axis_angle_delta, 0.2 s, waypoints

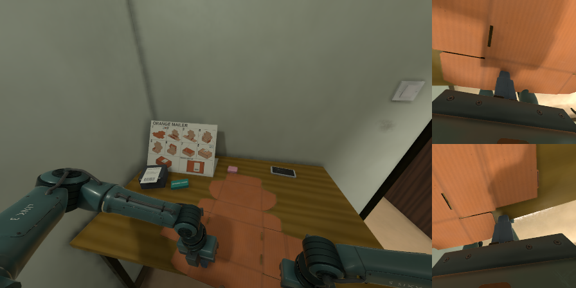R 302 -175 12, 0 -1 -100, -11 -99 1, 0. L 326 93 15, -2 -17 -99, -10 -98 17, 0. Base. Head 11 29. Camera 116 17 574, 86 16 -49, 18 -98 0

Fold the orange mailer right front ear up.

right position: 0.2 1.1 -0.4; rotation: 0.68 0.73 0.02 0.5
left position: -0.1 0.0 -0.7; rotation: 0.87 0.32 0.37 0.8
base: -0.1 0.0 0.0
